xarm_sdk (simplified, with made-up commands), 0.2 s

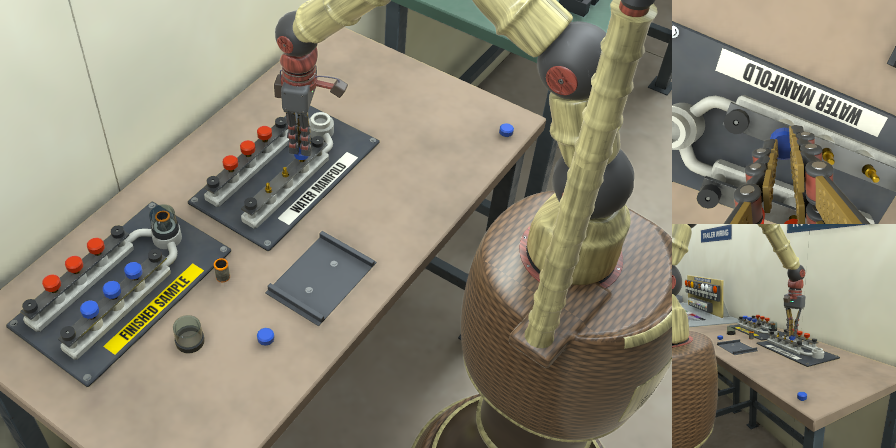R 614 90 984, 1 0 -100, -51 86 0, 12. Base. Camera -358 1042 2297, 44 -48 -76, -74 -67 0
arm.set_servo_cartesian([613.8, 89.9, 984.1, -179.8, 0.5, -149.3])
arm.set_gripper_position(77)
base.move(0.0, 0.0, 0.0)

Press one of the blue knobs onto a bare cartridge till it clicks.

arm.set_servo_cartesian([611.6, 89.2, 968.9, -179.9, 0.0, -149.3])
